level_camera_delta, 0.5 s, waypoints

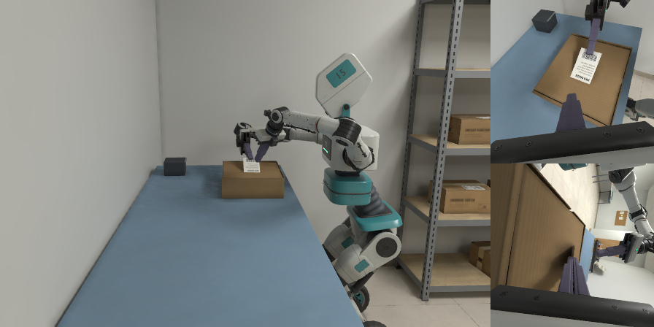R 28 475 2045, 20 40 -89, 3 -92 -40, 0. L 58 432 1857, -33 81 48, 83 0 56, 0. Base. Camera 611, 0 24 97, 100 0 0

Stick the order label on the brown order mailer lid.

R499516508500500500499 L500500500500500500504 B500500500
